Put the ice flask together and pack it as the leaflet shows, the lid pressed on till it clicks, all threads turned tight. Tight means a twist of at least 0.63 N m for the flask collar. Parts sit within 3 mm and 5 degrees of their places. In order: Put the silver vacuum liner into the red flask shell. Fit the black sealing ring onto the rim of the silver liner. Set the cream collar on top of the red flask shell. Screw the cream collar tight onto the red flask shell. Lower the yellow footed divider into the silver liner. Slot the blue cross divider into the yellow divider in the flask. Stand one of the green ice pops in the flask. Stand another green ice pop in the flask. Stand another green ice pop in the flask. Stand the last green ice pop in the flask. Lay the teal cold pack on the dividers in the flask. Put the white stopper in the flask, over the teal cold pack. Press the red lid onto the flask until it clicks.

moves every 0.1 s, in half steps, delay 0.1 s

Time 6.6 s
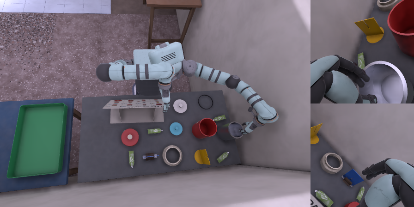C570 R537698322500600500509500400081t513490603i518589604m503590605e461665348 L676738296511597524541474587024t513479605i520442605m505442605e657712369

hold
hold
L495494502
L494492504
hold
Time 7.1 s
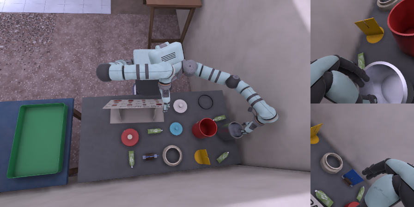C570 R538698322500600500509500400081t513490603i518589604m503590605e461665348 L676738296511597524541474587024t513479605i520442605m505442605e657712369

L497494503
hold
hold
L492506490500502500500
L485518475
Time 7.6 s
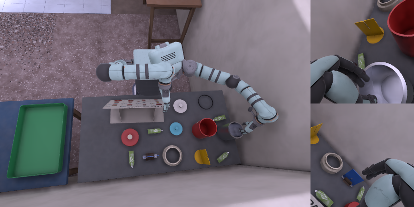C570 R538698322500600500509500400081t513490603i518589604m503590605e461665348 L676738296511597524541474587024t513479605i520442605m505442605e656713368

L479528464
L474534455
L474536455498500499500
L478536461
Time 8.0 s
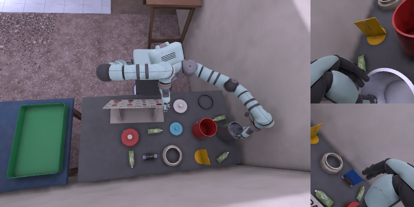C570 R538698322500600500509500400081t513490603i518589604m503590605e461665348 L671745287511597524542474587024t513479605i520442605m505442605e653716360

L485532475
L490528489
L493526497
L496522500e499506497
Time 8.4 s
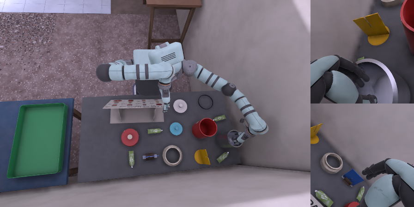C570 R538698322500600500509500400081t513490603i518589604m503590605e461665348 L669753281511597523542474587024t513479605i520442605m505442605e651720358

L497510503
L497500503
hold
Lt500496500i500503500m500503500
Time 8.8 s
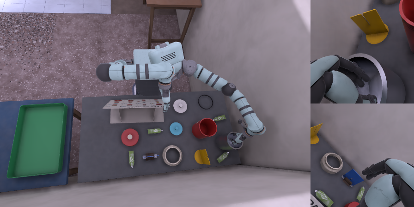C570 R538698322500600500509500400081t513490603i518589604m503590605e461665348 L669756281511597523542474587024t513479605i520442605m505442605e652720358

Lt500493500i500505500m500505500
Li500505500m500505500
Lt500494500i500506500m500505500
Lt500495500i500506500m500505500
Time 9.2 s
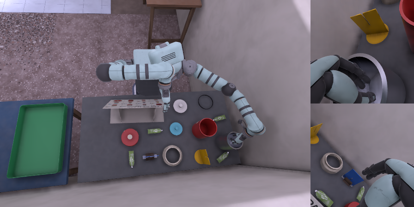C570 R538698322500600500509500400081t513490603i518589604m503590605e461665348 L669756281511597523542474587013t513473605i520447606m505447605e652720358

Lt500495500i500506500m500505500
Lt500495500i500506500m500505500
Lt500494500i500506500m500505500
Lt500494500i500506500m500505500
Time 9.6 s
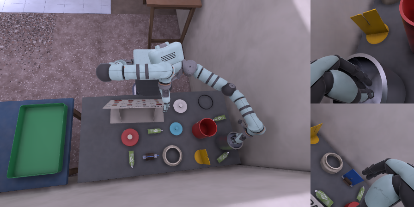C570 R538698322500600500509500400081t513490603i518589604m503590605e461665348 L669756281511597523542474587001t513467605i520454606m505453606e652720358

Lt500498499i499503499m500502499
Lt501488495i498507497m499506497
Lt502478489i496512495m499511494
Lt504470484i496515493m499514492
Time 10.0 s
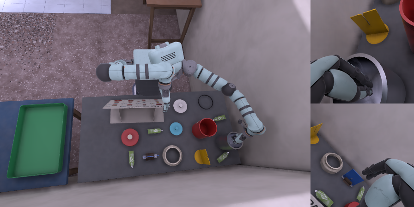C570 R538698322500600500509500400081t513490603i518589604m503590605e461665348 L669756281511597523542474587000t513462603i519458605m505457604e652720358

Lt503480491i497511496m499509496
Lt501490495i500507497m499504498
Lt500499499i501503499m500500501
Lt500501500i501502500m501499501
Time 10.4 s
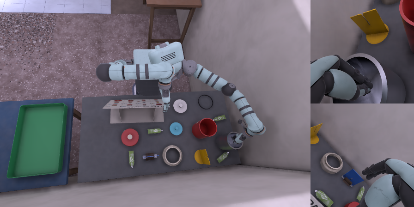C570 R538698322500600500509500400081t513490603i518589604m503590605e461665348 L669756281511597523542474587000t512461603i520458605m504458604e652720358

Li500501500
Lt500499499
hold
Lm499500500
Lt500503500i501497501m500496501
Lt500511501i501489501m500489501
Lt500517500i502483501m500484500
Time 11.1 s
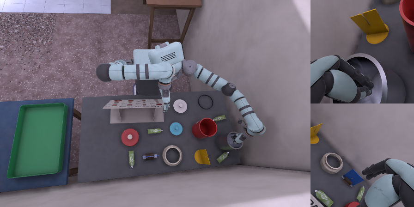C570 R538698322500600500509500400081t513490603i518589604m503590605e461665348 L669756281511597523542474587000t512464603i521457606m504456606e652720358

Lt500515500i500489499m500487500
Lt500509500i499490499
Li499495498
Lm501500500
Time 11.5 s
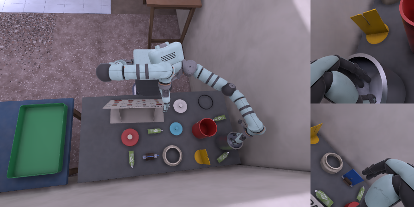C570 R538698322500600500509500400081t513490603i518589604m503590605e461665348 L669756281511597523542474587023t512479604i521444606m504442606e652720358

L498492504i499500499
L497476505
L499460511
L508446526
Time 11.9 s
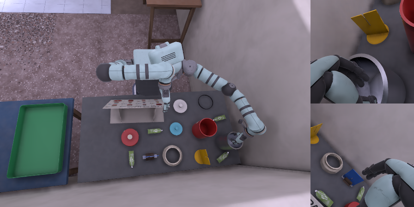C570 R538698322500600500509500400081t513490603i518589604m503590605e461665348 L669753282511597523542474587026t513480604i520442605m505442606e652718358

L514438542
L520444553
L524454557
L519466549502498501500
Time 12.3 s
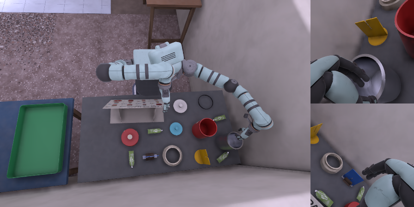C570 R538698322500600500509500400081t513490603i518589604m503590605e461665348 L673742291511597523542475587026t513480604i520442605m505442606e655713366

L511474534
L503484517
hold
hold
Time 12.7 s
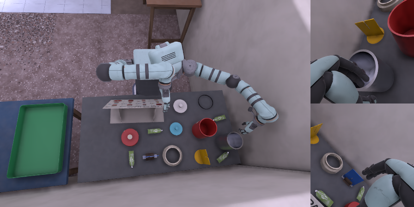C570 R538698322500600500509500400081t513490603i518589604m503590605e461665348 L676737296511597523541474587026t513480604i520442605m505442606e657712369

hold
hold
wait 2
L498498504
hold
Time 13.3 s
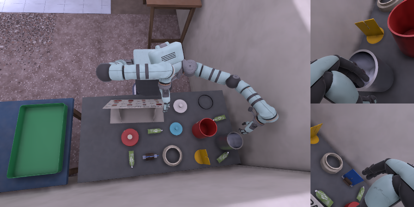C570 R538698322500600500509500400081t513490603i518589604m503590605e461665348 L676738296511597524541474587026t513480604i520442605m505442606e657712369

hold
hold
L496494500500490500500
L495496496500480500500
L494496493501470503500
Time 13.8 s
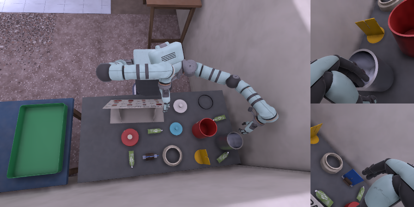C570 R538698322500600500509500400081t513490603i518589604m503590605e461665348 L676738296509597524537474589026t513480604i520442605m505442606e657712370

L493496490500460504500
L492496488500452504500
L493496486500446504500
L493496486499444506500
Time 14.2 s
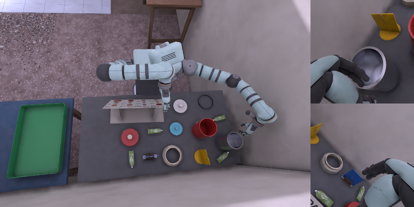C570 R538698322500600500509500400081t513490603i518589604m503590605e461665348 L675738293498596526507474596026t513480604i520442605m505442606e657711370

L493496486497444505500
L492498488497444505500
L492498488497444505500
L491496487497444505500
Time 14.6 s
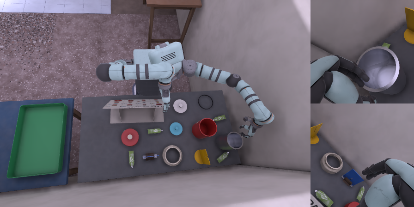C570 R538698322500600500509500400081t513490603i518589604m503590605e461665348 L673738289483596521466474591026t513480604i520442605m505442606e657710370

L491496487497444505500
L491496487497446503500e493492492
L491496487497446503500e491490491
L492496490494444504500
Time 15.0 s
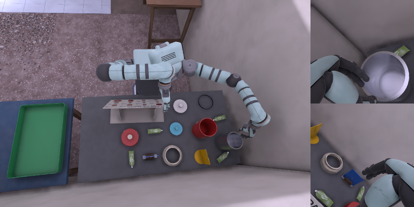C570 R538698322500600500509500400081t513490603i518589604m503590605e461665348 L672738286473596510433474569026t513480604i520442605m505442606e656708369

L490496489494444504500
L490496489495444502500
L490496489495444502500
L490496489495444502500
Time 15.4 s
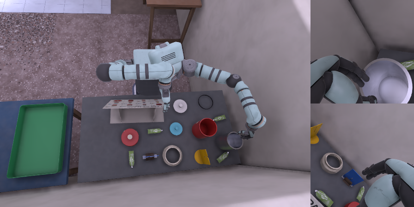C570 R538698322500600500509500400081t513490603i518589604m503590605e461665348 L670738282470595495412474540026t513480604i520442605m505442606e655707368

L490498489496444500500
L488498488494444499500
L488496488494446499500
L490496489496452500500
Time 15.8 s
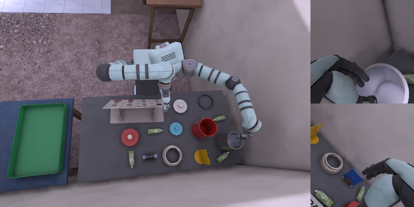C570 R538698322500600500509500400081t513490603i518589604m503590605e461665348 L668738278476594477404474496026t513480604i520442605m505442606e650706361

L491496491496460498500
L492496494496470498500
L495496497496480498500
L496496500498490499500
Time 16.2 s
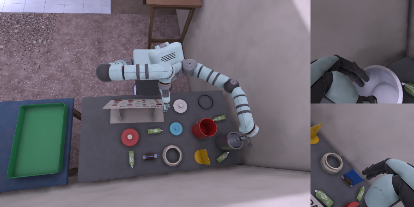C570 R538698322500600500509500400081t513490603i518589604m503590605e461665348 L667738276484594469408474470026t513480604i520442605m505442606e647705357

L497496503
hold
hold
L510506507
L527516513
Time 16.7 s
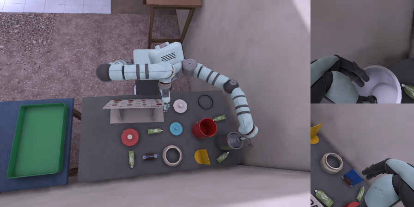C570 R538698322500600500509500400081t513490603i518589604m503590605e461665348 L667739276485593468409474468026t513480604i520442605m505442606e647705357

L543524517
L551532519
L551534519
L543534517
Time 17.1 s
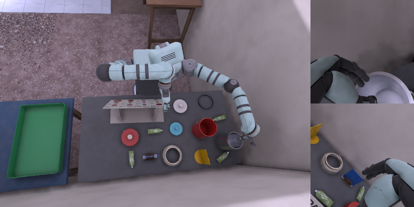C570 R538698322500600500509500400081t513490603i518589604m503590605e461665348 L678746279485593468409474468026t513480604i520442605m505442606e651709360

L527530513
L516526509
L506526507
L500522504
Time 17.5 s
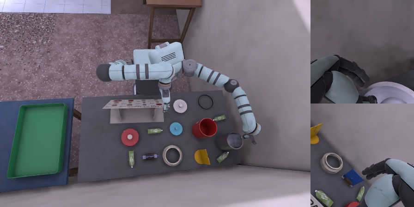C570 R538698322500600500509500400081t513490603i518589604m503590605e461665348 L684753281485593468409474468026t513480604i520442605m505442606e653712361

L498512504
hold
hold
Lt500498500i500502500m500504499
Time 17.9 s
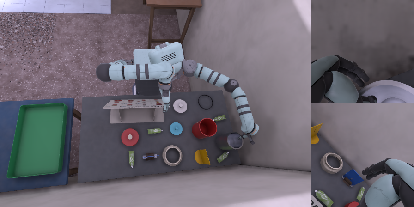C570 R538698322500600500509500400081t513490603i518589604m503590605e461665348 L684756281485593468409474468026t513480604i520442605m505442606e653713362

Lt500496500i500504500m500506499
Li500504500
Li500504500m500505500
Lt500497500i500504500m500504500
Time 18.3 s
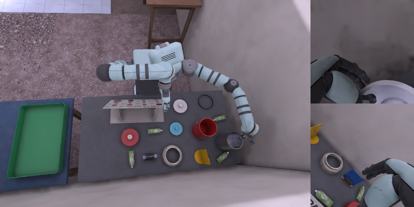C570 R538698322500600500509500400081t513490603i518589604m503590605e461665348 L684756281485593468409474468017t513477604i520446605m505448605e653713362

Li500504500m500504500
Lt500497500i500504500m500505500
Lt500497500i500505500m500504500
Lt500497500i500505500m500504500
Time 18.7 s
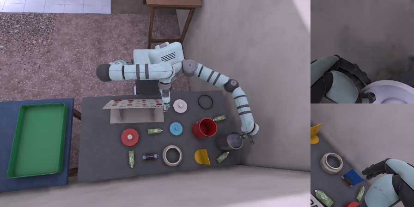C570 R538698322500600500509500400081t513490603i518589604m503590605e461665348 L684756281485593468409474468009t513474604i520451605m505453605e653713362

Lt500497500i500505500m500505500
Lt500497500i500505500m500499500
Lt500498501i500505500m500499500
Lt501486495i498506497m499507496
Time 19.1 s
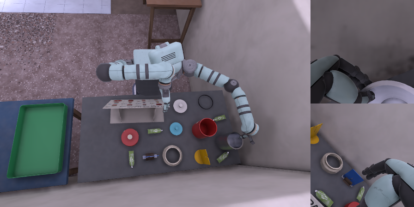C570 R538698322500600500509500400081t513490603i518589604m503590605e461665348 L684756281485593468409474468005t513472605i520455606m505453605e653713362

Lt503472487i496513493m499515492
Lt504470484i496514492m499516491
Lt504474487i498513493m500513493
Lt506470483i498515492m501516491
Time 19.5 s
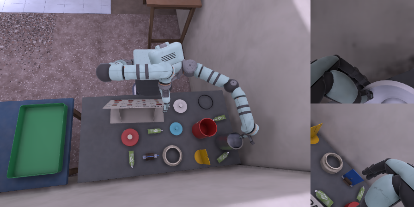C570 R537698322500600500509500400081t513490603i518589604m503590605e461665348 L684756281485594468409474468001t511470604i517457605m503455605e653713362

Lt507467481i498517491m501518490
Lt507463477i499519490m501519489
L497492501t505466480i496516492m500517490
L497476501498502499500t503472485i496511494m499514492
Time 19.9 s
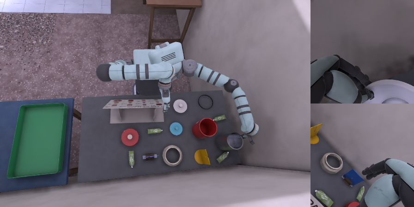C570 R538698322500600500509500400081t513490603i518589604m503590605e461665348 L684756281485594468409475468001t513470604i520458604m505456605e653713362

L495454502498506499500t504471484i496512494
L494428504499514497500t505467481i496513493m498517489e491476496
L493408506500522496500t506464478i495514492m497519487e489468499
L493394506500526496500t507463477i495515492m497521487
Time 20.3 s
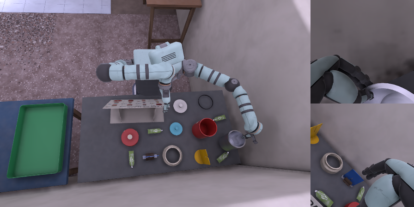C570 R538698322500600500509500400081t513490603i518589604m503590605e461664348 L684742281484594469405477477001t511470604i519458604m506455606e652707363

L494388504501528494500m497520487
L493384501501530494500
L490386502501530494500
L485390504499530493500
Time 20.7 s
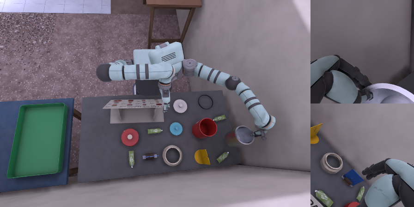C570 R538698322499600500509500400081t513490603i518589604m503590605e461665348 L683718281483595474402482499000t511470604i519459604m506455605e647700360

L477400507499530493500
L458420514499530493500
L437442517496532494500
L417466523496532494500
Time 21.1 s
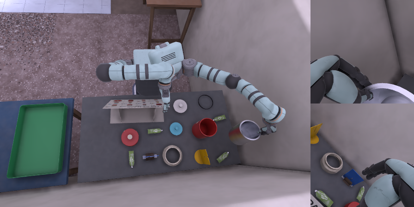C570 R537698322500600500509500400081t513490603i518589604m503590605e461665348 L674701283483596477403489523000t511470604i519459604m506455605e646695363

L401484529498532495500t508463477m497521486
L392494529498534495500e522500543
L387496529498534495500
L387496529498534495500
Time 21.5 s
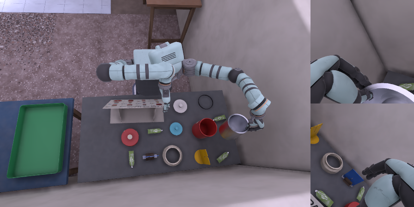C570 R538698322500600500509500400081t513490603i518589604m503590605e461665348 L652700289484596479412496547000t511470604i519459604m506455605e652695373

L392498529497532497500
L411508525498526499500
L434518520500518500500
L457524513500510500500
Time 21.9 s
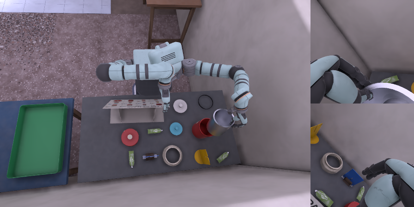C570 R538698322500600500509500400081t513490603i518589604m503590605e461665348 L633702294484597480423500563000t511470604i519458604m506455605e653695376

L474524508
L487514505501502503500
Lt509463476i497514492
hold
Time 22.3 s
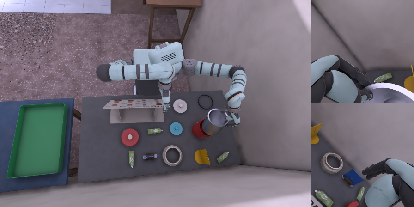C570 R538698322500600500509500400081t513490603i518589604m503590605e461665348 L630706294483597480424500565000t511470604i519458604m506455605e654696377

hold
L494494499505498498500
L491494496508498493500
L492494494509498491500
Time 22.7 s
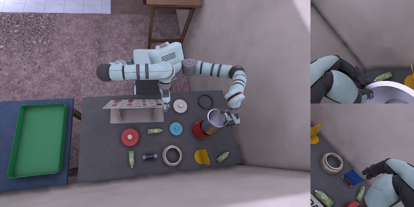C570 R538698322500600500509500400081t513490603i518589604m503590605e461665348 L629706294486597483424500564000t512469604i519458604m506455605e653695375

L493494497508498493500
L496492500506500496500
L497494503503500499500
hold
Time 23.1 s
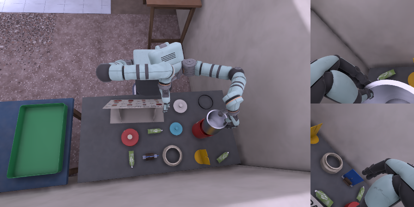C570 R538698322500600500509500400081t513490603i518589604m503590605e461665348 L629706293489599487423500564000t513469604i519457605m506455605e651694372

hold
L500502509492502498500t508464477m498521485
L504512515486502498500
L503512512489500499500
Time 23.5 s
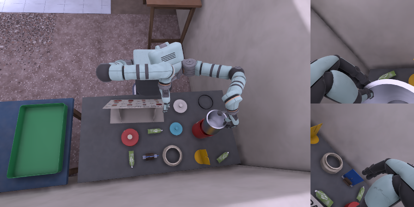C570 R537698322500600500509500400081t513490603i518589604m503590605e461665348 L630708294490598481424505564000t513469604i519457605m505456605e654696376

L501512507
L497512503
L495510502
L493504506
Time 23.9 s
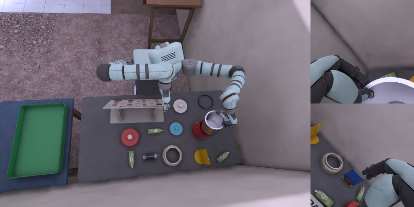C570 R538698322500600500509500400081t513490603i518589604m503590605e461665348 L630712294491597479423506564000t514469604i519457605m505456605e655698377

L488496512
L486494516
L488494512502500501500
L497502501506500507500
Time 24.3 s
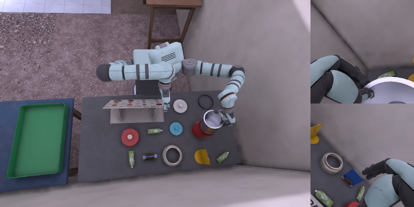C570 R538698322500600500509500400081t513490603i518589604m503590605e461665348 L628712296491597479423506564000t514469604i519457605m505456605e655697378

L510510489512500512500t505464477m499519487
L517512486513500515500
L517512486511500514500
L517512488511500514500
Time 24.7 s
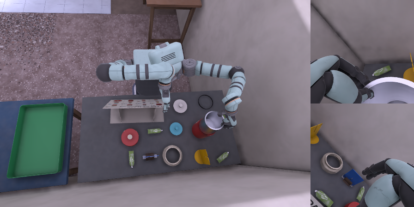C570 R538698322500600500509500400081t513490603i518589604m503590605e461665348 L631716293481597488423493564001t513470604i519457605m505456605e655698376

L517508488511500514500
L517508486513500515500
L517510486511500514500
L510512492
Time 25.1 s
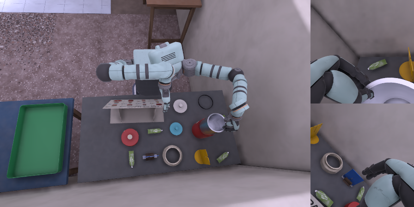C570 R538698322500600500509500400081t513490603i518589604m503590605e461665348 L635720290471595497425479563000t513470604i519457605m505456605e654699373

L503512497503500503500
L501504503
L498496504500500500500
L497494503
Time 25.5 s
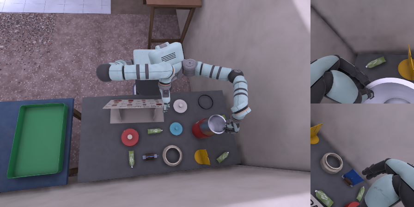C570 R538698322500600500509500400081t513490603i518589604m503590605e461665348 L636722289470595498425478563000t513470604i519457605m505456605e654700373

hold
L497498501
L499514502
L498532504
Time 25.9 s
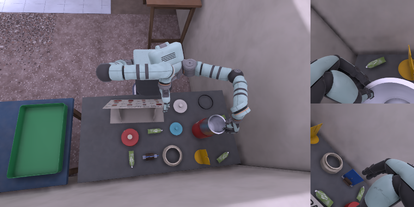C570 R538698322500600500509500400081t513490603i518589604m503590605e461665348 L636724289470595498425478563000t513470604i519457605m505456605e655701373

L498548504
L497560503
L497566503
L499566502
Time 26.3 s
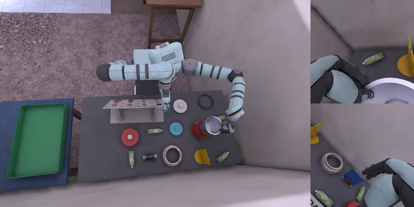C570 R538698322500600500509500400081t513490603i518589604m503590605e461665348 L636738289470595498425478563000t513470604i519457605m505456605e657705375

L499560502
L497548503t506463477i496514493m498520486
L497536503
L499524502501500503500
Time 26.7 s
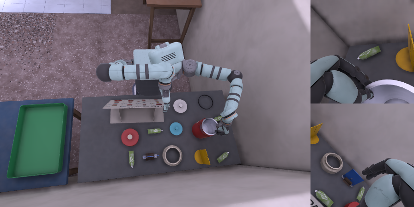C570 R538698322500600500509500400081t513490603i518589604m503590605e461665348 L636751289470595498425478563000t512470604i521458604m505456605e658708376

L498510504i495512494m498521485
hold
hold
Li497514493m498520486
